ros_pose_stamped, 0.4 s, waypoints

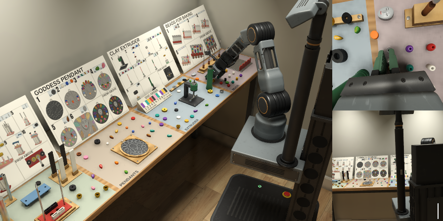R 471 -310 805, 56 -7 -82, -12 -99 0, 11. Base. Camera -146 1538 1879, 36 -75 -56, -90 -43 0
pose: {position: {x: 0.4710, y: -0.3097, z: 0.8049}, orientation: {x: 0.954, y: -0.055, z: 0.295, w: 0.018}}
gripper: {position: 0.0108}
base: {forward: 0.0000, left: 0.0000, turn_left: 0.000}

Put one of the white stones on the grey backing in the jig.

pose: {position: {x: 0.4709, y: -0.3098, z: 0.8315}, orientation: {x: 0.954, y: -0.055, z: 0.296, w: 0.019}}
gripper: {position: 0.0093}
base: {forward: 0.0001, left: 0.0000, turn_left: 0.000}
